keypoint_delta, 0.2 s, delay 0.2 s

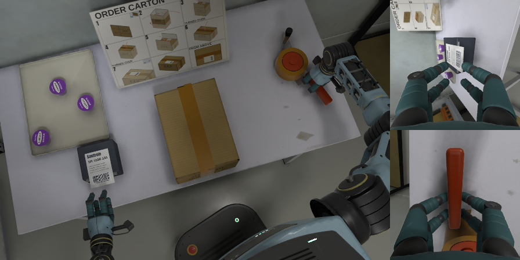R 420 1217 495, 0 100 0, -84 0 -54, 15, tips 18 -16 130, 19 15 130, -19 15 131, -19 -16 130. L -283 1123 85, -20 50 84, 12 87 -48, 22, tips 18 19 131, 19 -19 131, -19 -19 131, -19 19 132. Base. Camera 1250, 0 97 26, 100 0 0

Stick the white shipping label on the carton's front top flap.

R489447501506501492488498487t500494500i500505501m500505501r500494500 L500521516500514492496488506t500507500i500492500m500492499r500508499 B500500500
